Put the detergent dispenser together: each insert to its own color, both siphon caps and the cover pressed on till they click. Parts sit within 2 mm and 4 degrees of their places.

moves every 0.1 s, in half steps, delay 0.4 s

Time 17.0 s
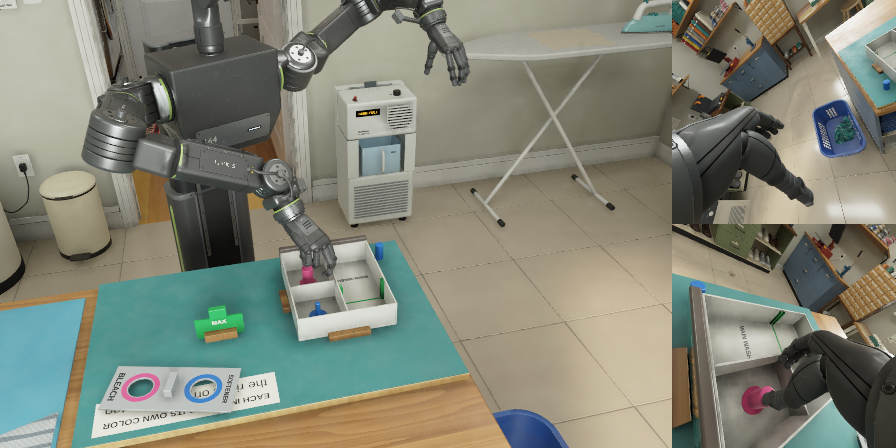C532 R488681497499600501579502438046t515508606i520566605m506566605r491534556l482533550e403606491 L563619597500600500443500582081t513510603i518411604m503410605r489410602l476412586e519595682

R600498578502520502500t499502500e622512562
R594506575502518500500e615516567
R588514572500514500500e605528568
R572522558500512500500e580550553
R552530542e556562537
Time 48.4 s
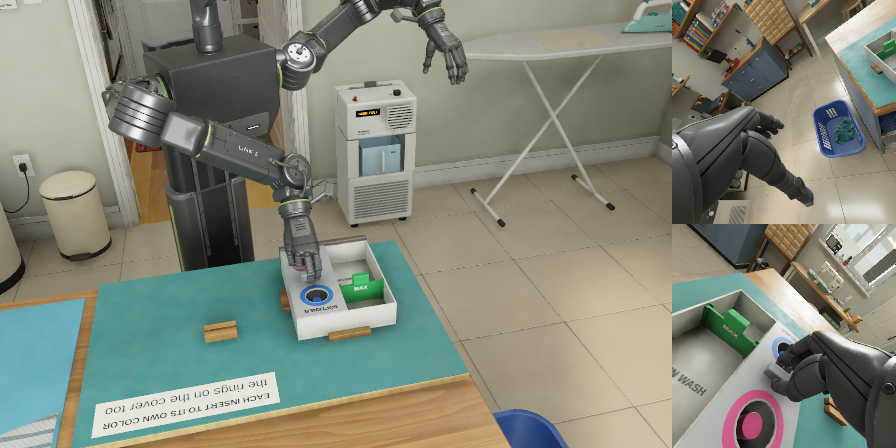C532 R486680489504600497521496402009t512529604i521551606m505551605r491536547l482535542e416598496 L562618598500600500443500582081t513510603i518411604m503410605r489410602l476412586e519595682

R498494502
R498492502
hold
hold
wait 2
R496498504t501509497i499494498m500494497
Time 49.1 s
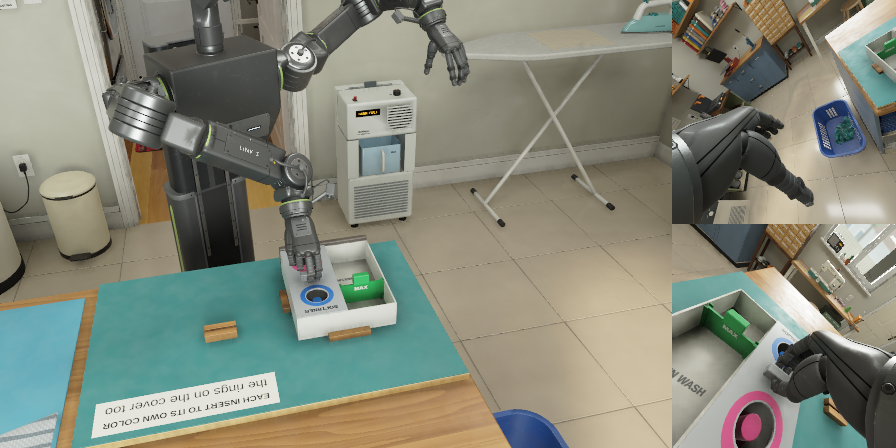C532 R486679488503600498521497402009t512528604i520550606m505550606r491536547l482535542e415598496 L563618598500600500443500582081t513510603i518411604m503410605r489410602l476412586e519595682

Rt500503499i500498499m500498499
Rt500499500i500501500m500501500
R498492504t500498500i500501500
R498474502t500498500i499501500m500501500
R494452499t500497500i500501500m500501500
R487424492t500494500i500506499m500506499r500499501l500500501e471454505
R474406485t500489500i500511499m500511499l500499503e455444505
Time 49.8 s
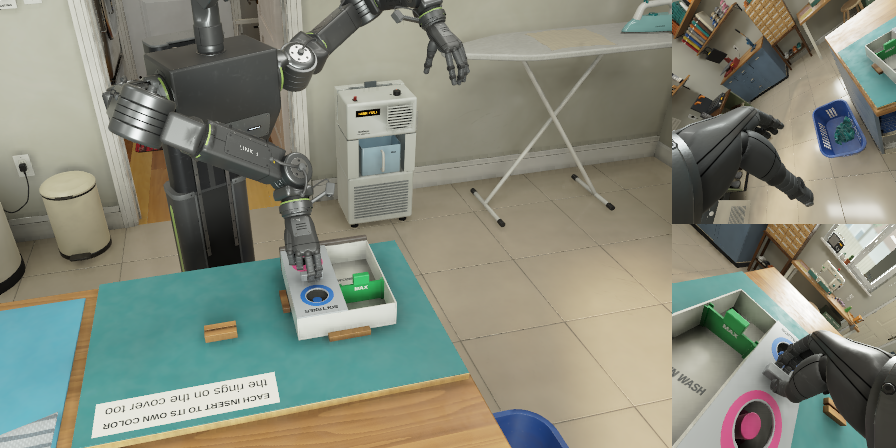C532 R486679489503600498521497402011t513528604i521552606m506552606r491536547l482535542e415598496 L562618598500600500443500582081t513510603i518411604m503410605r489410602l476412586e519595683

R457398473502500502500t500484500i499514499m500515499r500498505l501498505
R444402461504500504500t500486501i499512500m500512500r500499503l501499503
R435418456t500492500r500499506
R431434454504500504500i500503500l500500501
R440454461t500499500r500499504
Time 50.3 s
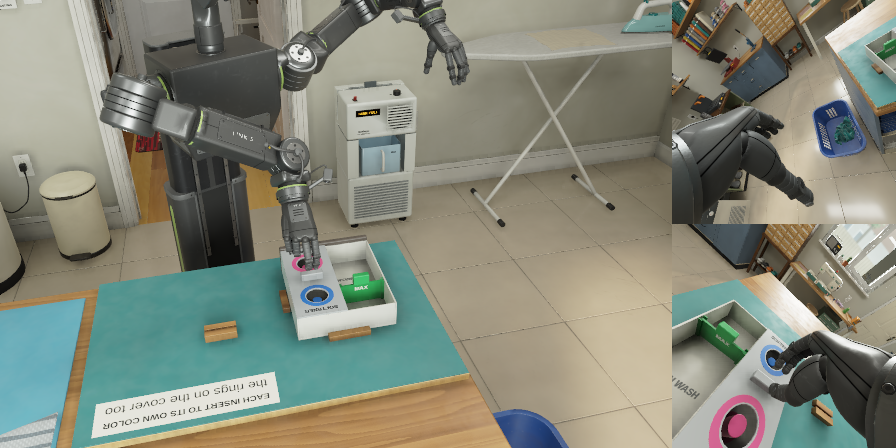C532 R484669488503600498521497402024t512521604i520559605m506559606r491536547l481534543e411592497 L563618598500600500443500582081t513510603i518411604m503410605r489410602l476412586e519595683

R453468471r500500502l500500501e450488500
R472480483l500500501
R485490492l501500501
Rl501500501
Rl501500501
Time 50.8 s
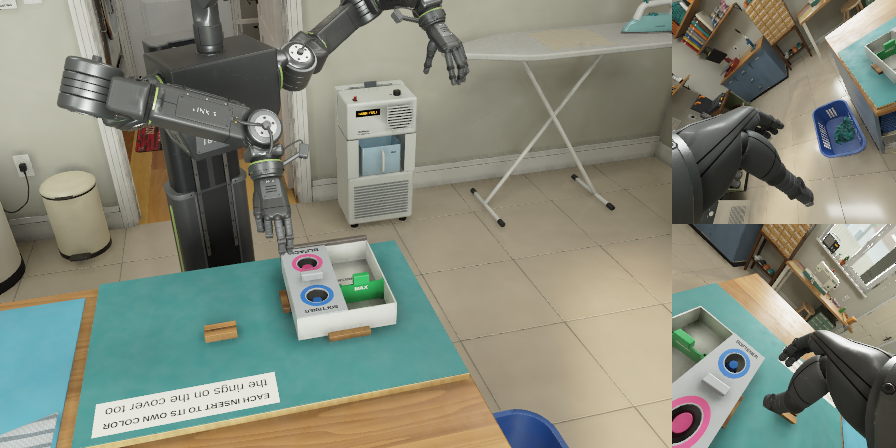C532 R473653480501600500521499402049t512509604i520570605m506570606r491534554l482533547e395585496 L562618598500600500443500582081t513510603i518411604m503410605r489410602l476412586e519595682

Rl500500502
hold
hold
hold
hold
